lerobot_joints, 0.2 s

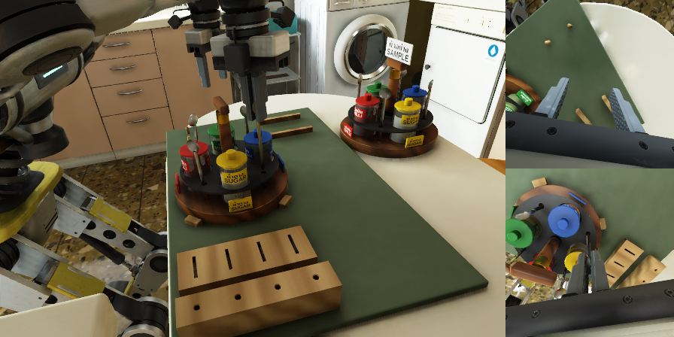R joints 118 26 -104 86 -68 93 0, 476 -120 186, 3 -6 -100, 83 -56 6, 6. L joints 131 48 -119 114 -64 83 22, 386 203 154, 0 0 -100, 57 82 0, 59. Torso joints 262. Base. Camera 464 -627 400, -1 85 -53, 100 -5 -8
{"right_j1.pos": 118.0, "right_j2.pos": 26.3, "right_j3.pos": -104.3, "right_j4.pos": 85.5, "right_j5.pos": -68.3, "right_j6.pos": 92.9, "right_j7.pos": 0.2, "right_grip.pos": 5, "left_j1.pos": 131.4, "left_j2.pos": 48.5, "left_j3.pos": -119.2, "left_j4.pos": 113.9, "left_j5.pos": -64.5, "left_j6.pos": 83.5, "left_j7.pos": 22.4, "left_grip.pos": 54, "t1.pos": 262.2, "forward.pos": 0.0, "left.pos": 0.0, "turn_left.pos": 0.0}

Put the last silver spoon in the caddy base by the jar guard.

{"right_j1.pos": 117.7, "right_j2.pos": 26.3, "right_j3.pos": -104.4, "right_j4.pos": 85.6, "right_j5.pos": -68.4, "right_j6.pos": 92.8, "right_j7.pos": 0.2, "right_grip.pos": 0, "left_j1.pos": 131.4, "left_j2.pos": 48.5, "left_j3.pos": -119.2, "left_j4.pos": 113.9, "left_j5.pos": -64.5, "left_j6.pos": 83.5, "left_j7.pos": 22.4, "left_grip.pos": 54, "t1.pos": 262.2, "forward.pos": -0.1, "left.pos": 0.0, "turn_left.pos": 0.0}
